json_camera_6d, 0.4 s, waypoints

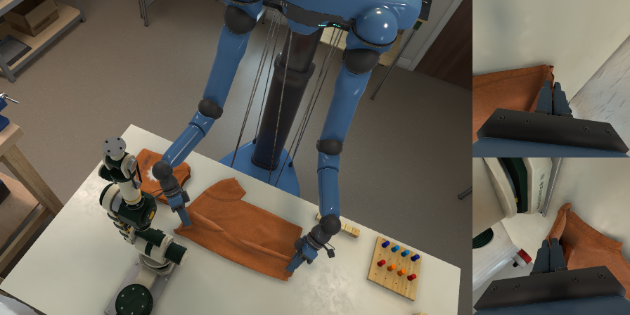R -188 246 1313, 36 89 28, -16 -24 96, 6. L 199 405 1270, -58 76 29, -9 29 -95, 7. Base. Camera 2103, 9 -53 -84
{"right": {"position": [-0.188, 0.246, 1.313], "rotation": [-0.920, 0.388, -0.057, -0.159, -0.236, 0.959], "gripper": 0.006}, "left": {"position": [0.199, 0.405, 1.270], "rotation": [0.808, 0.581, 0.100, -0.091, 0.291, -0.953], "gripper": 0.007}, "base": [0.000, 0.000, 0.000]}

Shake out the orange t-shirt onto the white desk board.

{"right": {"position": [-0.187, 0.243, 1.312], "rotation": [-0.921, 0.385, -0.060, -0.162, -0.237, 0.958], "gripper": 0.000}, "left": {"position": [0.200, 0.403, 1.269], "rotation": [0.809, 0.579, 0.097, -0.094, 0.291, -0.952], "gripper": 0.007}, "base": [0.000, 0.000, 0.000]}
